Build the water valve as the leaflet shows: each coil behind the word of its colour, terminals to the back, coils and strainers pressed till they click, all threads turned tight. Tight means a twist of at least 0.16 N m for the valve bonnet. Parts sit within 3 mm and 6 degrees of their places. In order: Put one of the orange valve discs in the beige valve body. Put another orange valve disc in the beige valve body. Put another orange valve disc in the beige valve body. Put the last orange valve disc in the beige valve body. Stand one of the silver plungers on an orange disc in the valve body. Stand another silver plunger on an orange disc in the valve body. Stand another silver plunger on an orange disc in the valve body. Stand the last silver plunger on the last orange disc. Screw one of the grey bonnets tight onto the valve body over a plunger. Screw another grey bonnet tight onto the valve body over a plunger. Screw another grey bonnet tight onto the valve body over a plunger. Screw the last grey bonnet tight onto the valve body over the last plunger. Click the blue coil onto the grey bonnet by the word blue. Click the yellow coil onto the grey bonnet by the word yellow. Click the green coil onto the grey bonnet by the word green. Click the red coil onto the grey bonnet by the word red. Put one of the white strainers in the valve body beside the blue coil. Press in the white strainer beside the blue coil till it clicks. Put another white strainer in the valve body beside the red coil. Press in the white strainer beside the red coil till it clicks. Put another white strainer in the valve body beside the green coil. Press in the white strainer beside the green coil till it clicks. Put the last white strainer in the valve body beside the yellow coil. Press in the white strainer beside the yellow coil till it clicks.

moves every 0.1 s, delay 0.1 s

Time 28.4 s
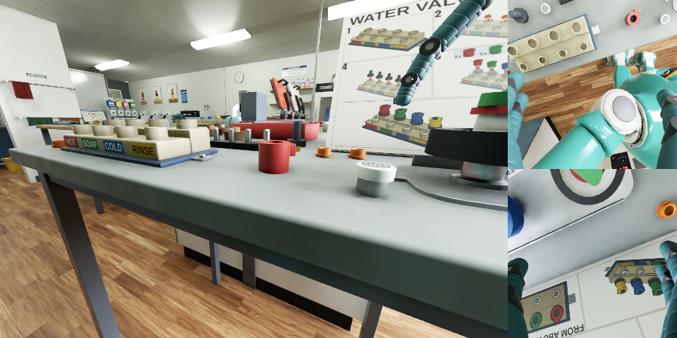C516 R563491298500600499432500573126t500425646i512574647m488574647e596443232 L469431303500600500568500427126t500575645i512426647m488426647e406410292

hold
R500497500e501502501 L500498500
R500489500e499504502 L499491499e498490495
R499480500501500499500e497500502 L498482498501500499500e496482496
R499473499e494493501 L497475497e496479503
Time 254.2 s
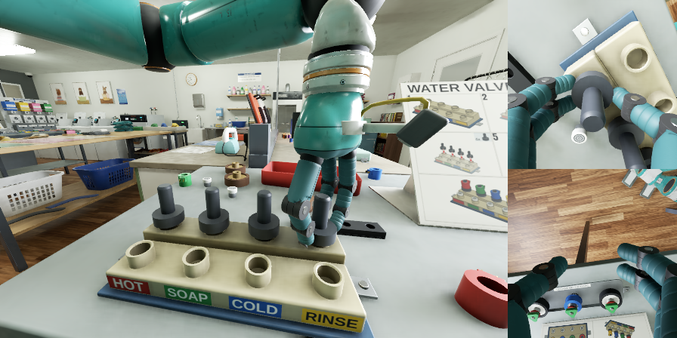C516 R594486216500600500404500527050t500466646i512533647m488533647e596445143 L519530296500600500422500438033t500527645i512475647m488478646e456466336

L501500498500523500500t500489497i500514496m500506498
L501500498500517500500e502497500
L501500498500510500500
L500500498
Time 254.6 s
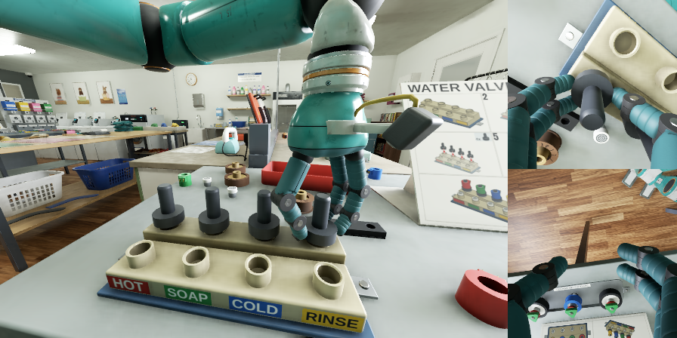C516 R594486216500600500404500527050t500466646i512533647m488533647e596445143 L519530296500600500407500464032t500526645i512475647m488479646e456466336

hold
hold
R501501491500497500500 Lt500492498i500511497m500504499
R502501481500493500500 Lt500497499i500504499m500501499
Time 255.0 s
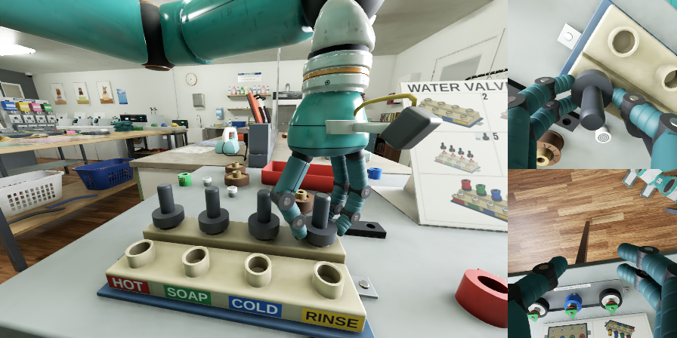C516 R594485215500600500404500527050t500466646i512533647m488533647e596445143 L519530296500600500406500465032t500526645i512475647m488479646e456466336

R503502470500490500500 L500497498t500501500i500499500m500499500
R503503460500487500500 L500494498t500502500i500498500m500498500
R504503451500486500500 L501489498t500503500i500497500m500497500
R505503446499487500500 L500484498t500504500i500496500m500497500
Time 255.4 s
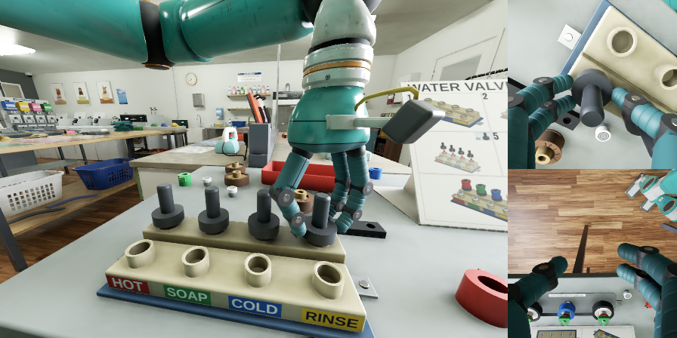C516 R595486201500600500401500511050t500466646i512533647m488533647e590445131 L519528296500600500406500466036t500528645i512473647m488476646e456465336

R504503451499487500500 L500480500500499500500t500505500i500494500m500492500
R503503462500487500500 L500475501500498500500t500504500
R502502475500489500500 L499466502500497500500
R501501483499491500500 L495459502500496500500
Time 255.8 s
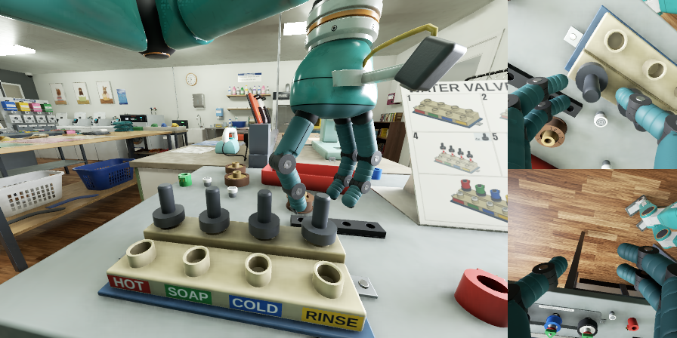C516 R597488182500600501400500492050t500466646i512533647m488533647e576445113 L519518296500600500407500464047t500533645i512468647m488469646e456461336

R501500492 L485459506500496500500
L475463510500496500500t500501501
L466475514500496500500e458484497
L461486516500496500500e452488495
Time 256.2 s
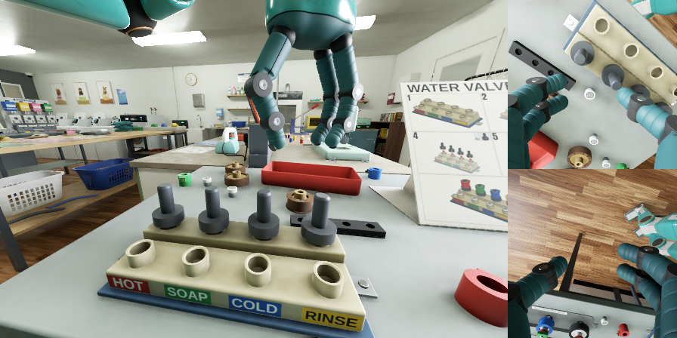C516 R597488179500600500401500486050t500466646i512533647m488533647e572444110 L511501299501600500409501458049t500534645i512467647m488468646e448453335

L465494514500496500500
L472499511500496501500
R500500500 L481500509500496501500
L488501505
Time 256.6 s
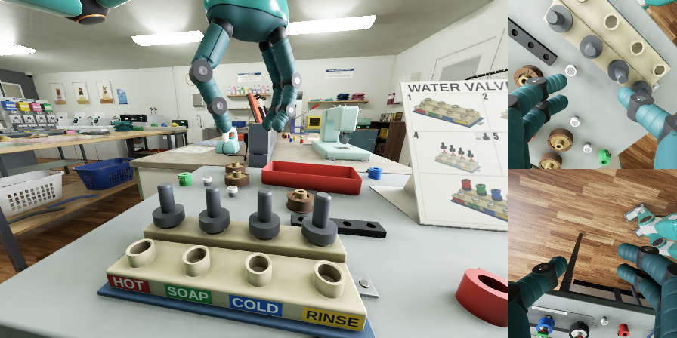C516 R597488179500600500401500486050t500466646i512533647m488533647e572444111 L497499305500600500412501453049t500534646i512467647m488468646e429449333

L494500502
L498500501500499500500
hold
hold
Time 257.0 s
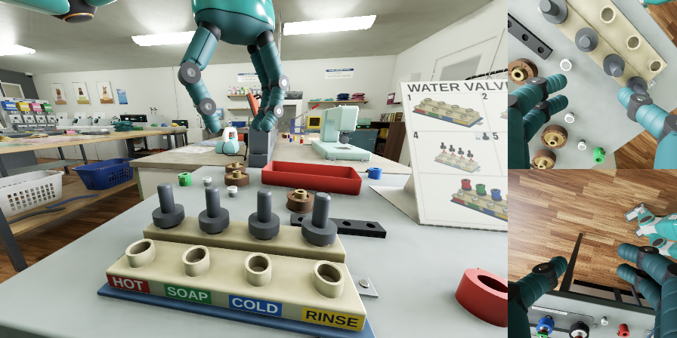C516 R597488179500600500401500486050t500466646i512533647m488533647e572444110 L495499306500600500413500451049t500534646i512467647m488468646e425449332

hold
B500499500
B501497501
B502495502
B503494502
B504492502
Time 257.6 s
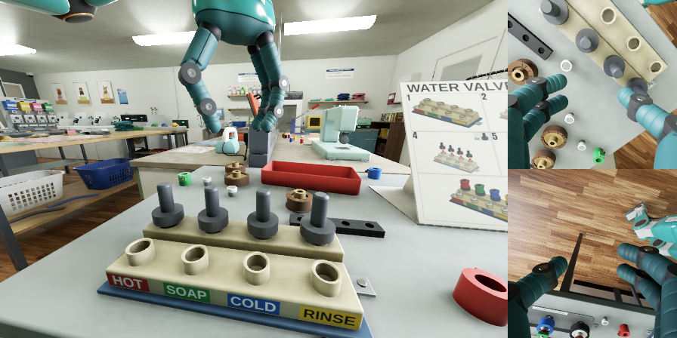C516 R597488179500600500401500486050t500466646i512533647m488533647e572444110 L495499306500600500413500451049t500534646i512467647m488468646e425449332

B504490503
B505488504
B506486505
B506484505
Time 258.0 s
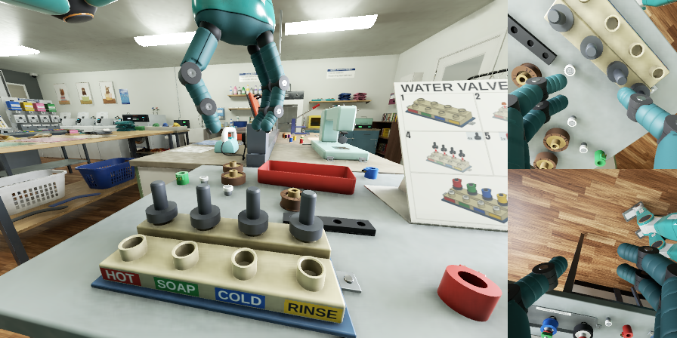C516 R597488179500600500401500486050t500466646i512533647m488533647e572444110 L495499306500600500413500451049t500534646i512467647m488468646e425449332

B507482505
B508481506
B509480507
B509478507
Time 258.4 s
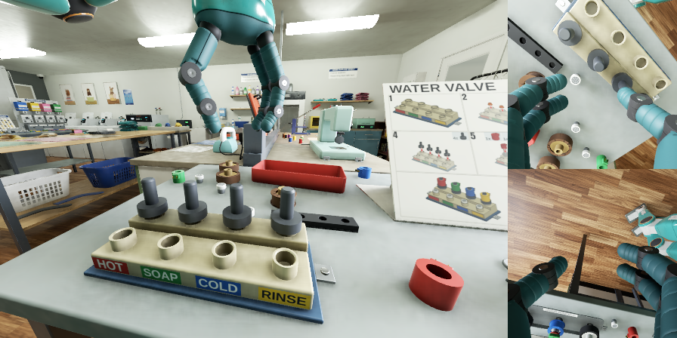C516 R597488179500600500401500486050t500466646i512533647m488533647e572444111 L495499306500600500413500451049t500534646i512467647m488468646e425449332

B510476507
B511474508
B511473509
B512472509
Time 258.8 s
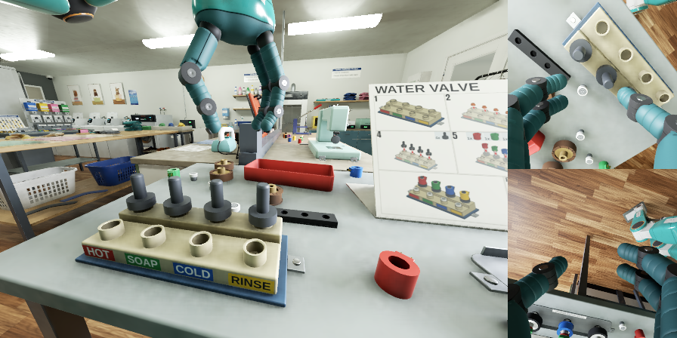C516 R597488179500600500401500486050t500466646i512533647m488533647e572444111 L495499306500600500413500451049t500534646i512467647m488468646e425449332

B512471509
R500500500 B513469510
B514468510
B514466511
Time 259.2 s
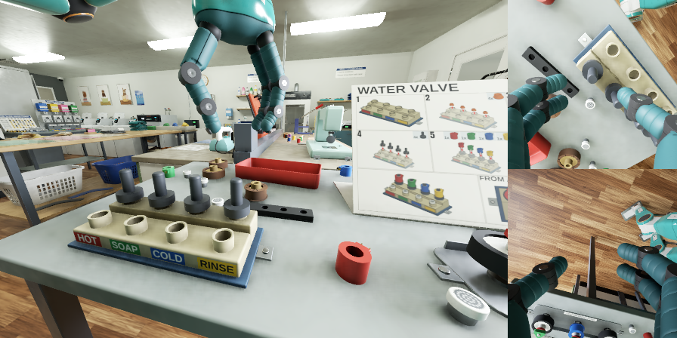C516 R597488179500600500401500486050t500466646i512533647m488533647e572444110 L495499306500600500413500451049t500534646i512467647m488468646e425449332

L501500500 B514465511
B515465511
B516464511
B516463512
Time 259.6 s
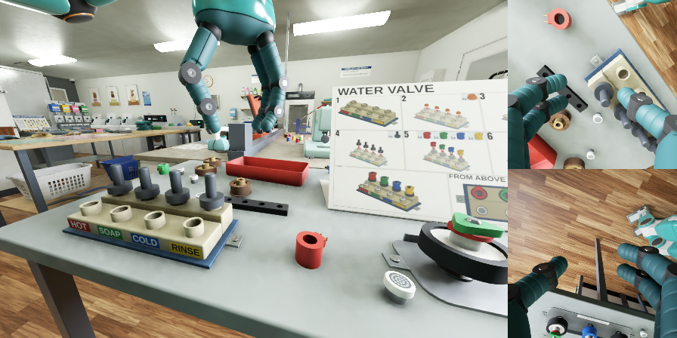C516 R597488179500600500401500486050t500466646i512533647m488533647e572444111 L495499306500600500413500451049t500534646i512467647m488468646e425449332

B516463512
B516462512
B516461512
B516460513
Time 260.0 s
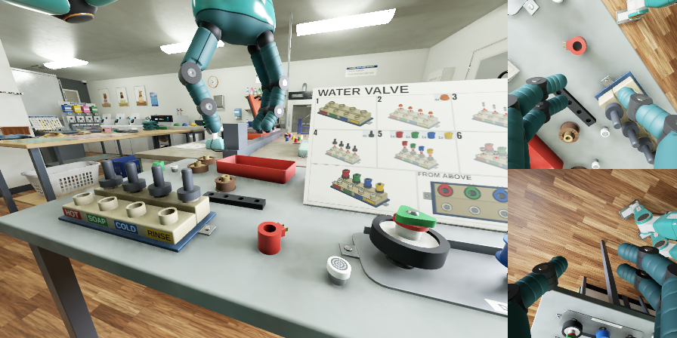C516 R597488179500600500401500486050t500466646i512533647m488533647e572444110 L495499306500600500413500451049t500534646i512467647m488468646e425449332

B517460513
B517460513
B517460513
B517460513
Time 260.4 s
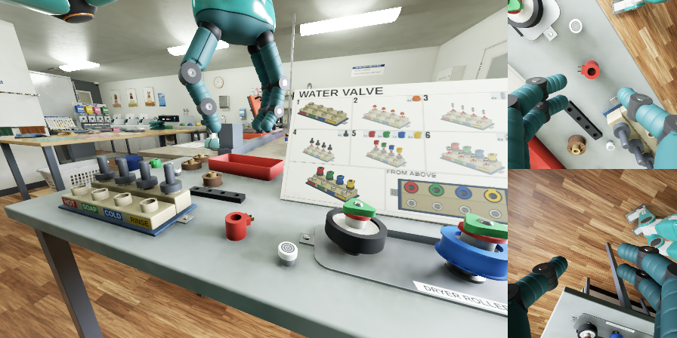C516 R597488179500600500401500486050t500466646i512533647m488533647e572444111 L495499306500600500413500451049t500534646i512467647m488468646e425449332

B517459513
B517459512
B517460512
B517460513
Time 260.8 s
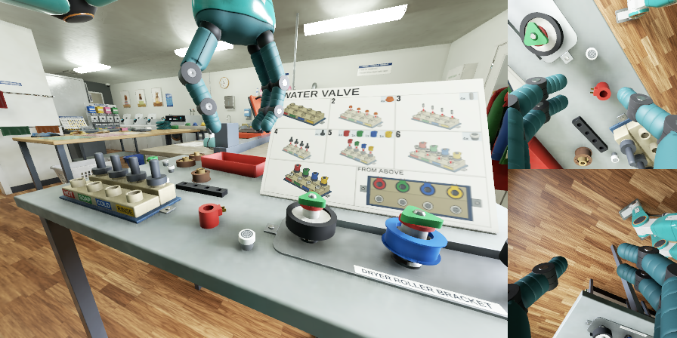C516 R597488179500600500401500486050t500466646i512533647m488533647e572444111 L495499306500600500413500451049t500534646i512467647m488468646e425449332

B517460513
B517460513
B516462512
B516462512
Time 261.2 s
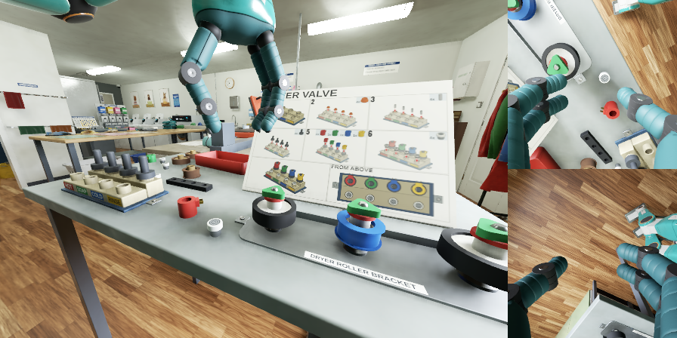C516 R597488179500600500401500486050t500466646i512533647m488533647e575444110 L495499306500600500413500451049t500534646i512467647m488468646e426449331

B516462512
B516463512
B515464511
B515465511
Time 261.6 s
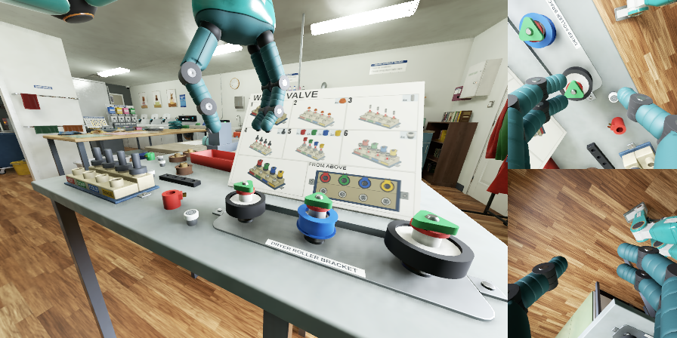C516 R597488179500600500401500486050t500466646i512533647m488533647e572444111 L495499306500600500413500451049t500534646i512467647m488468646e425449332

B514466511
B514467511
B514468510
B513469510
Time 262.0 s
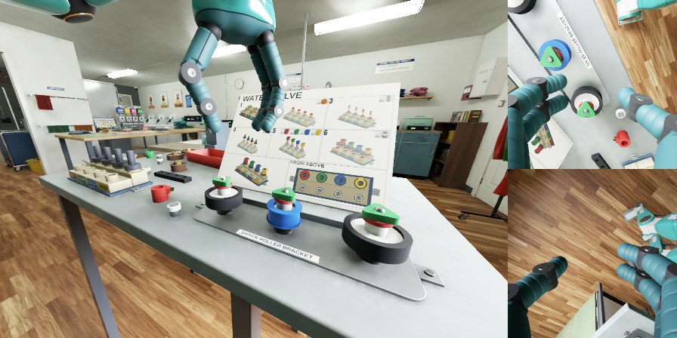C516 R597488179500600500401500486050t500466646i512533647m488533647e572444110 L495499306500600500413500451049t500534646i512467647m488468646e425449332

B512470509
B512471509
B511473509
B511475508
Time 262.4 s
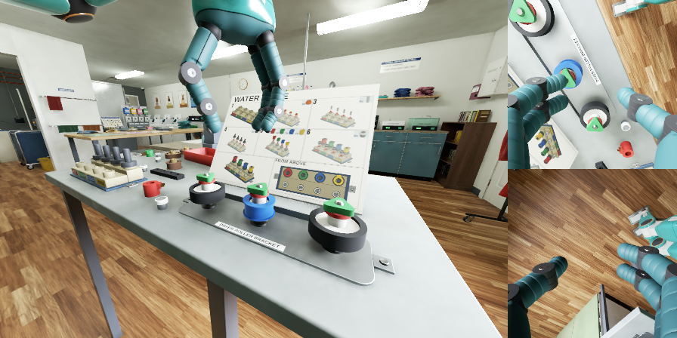C516 R597488179500600500401500486050t500466646i512533647m488533647e572444111 L495499306500600500413500451049t500534646i512467647m488468646e425449332

B510477507
B509478507
B508479507
B508481506
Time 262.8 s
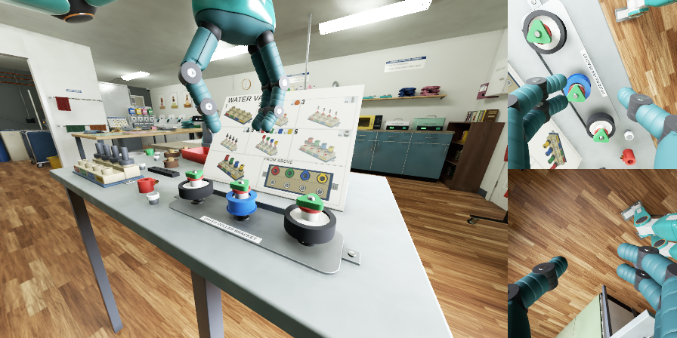C516 R597488179500600500401500486050t500466646i512533647m488533647e572444110 L495499306500600500413500451049t500534646i512467647m488468646e425449332

B508482505
B507484505
B506486505
B505488504
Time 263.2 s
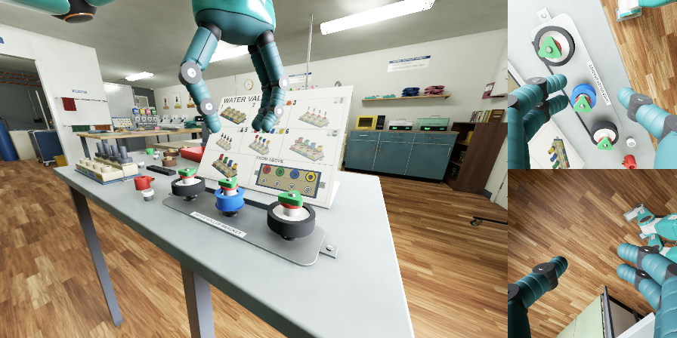C516 R597488179500600500401500486050t500466646i512533647m488533647e572444110 L495499306500600500413500451049t500534646i512467647m488468646e424449332

B504490503
B503492503
B502494502
B502495501
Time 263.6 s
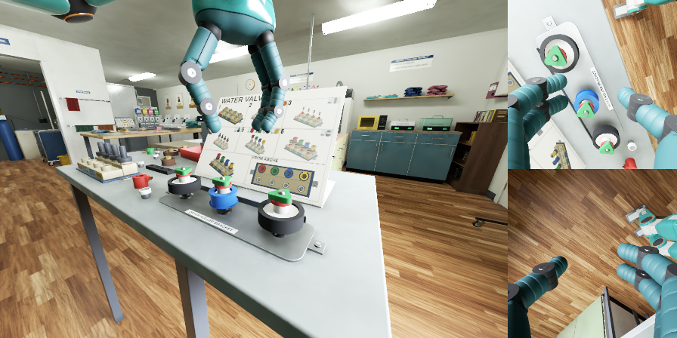C516 R597488179500600500401500486050t500466646i512533647m488533647e572444110 L495499306500600500413500451049t500534646i512467647m488468646e425449332

hold
B501499501
B500499502
B501497505
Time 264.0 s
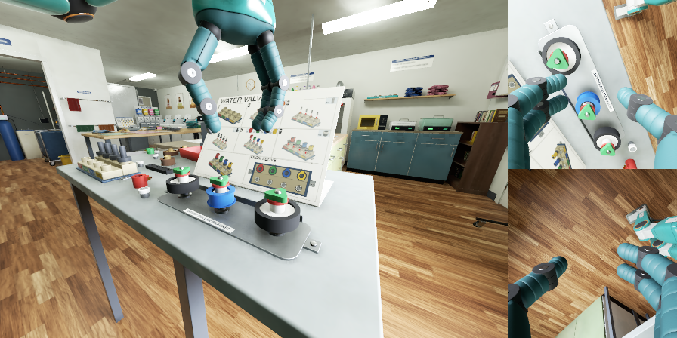C516 R597488179500600500401500486050t500466646i512533647m488533647e572444111 L495499306500600500413500451049t500534646i512467647m488468646e425449332

B502495508
B502493511
B503491514
B504490517
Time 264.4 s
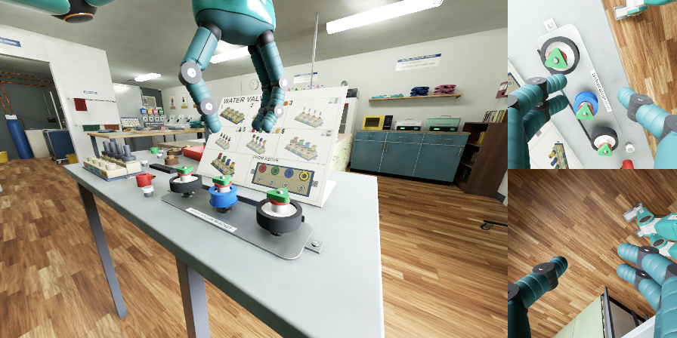C516 R597488179500600500401500486050t500466646i512533647m488533647e572444110 L495499306500600500413500451049t500534646i512467647m488468646e425449332

B504488520
B505486524
B506485526
B506483529
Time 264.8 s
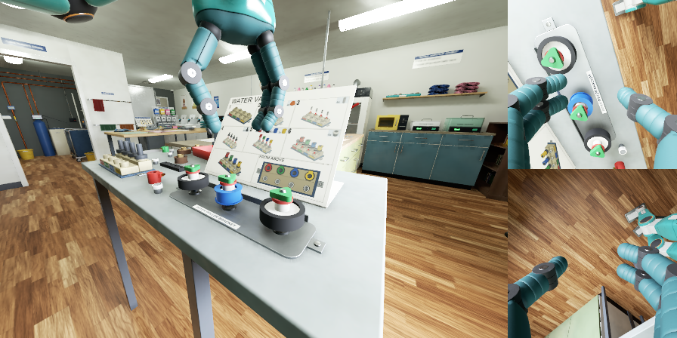C516 R597488179500600500401500486050t500466646i512533647m488533647e572444110 L495499306500600500413500451049t500534646i512467647m488468646e425449332

B507481532
B508480534
B508479536
B509477540
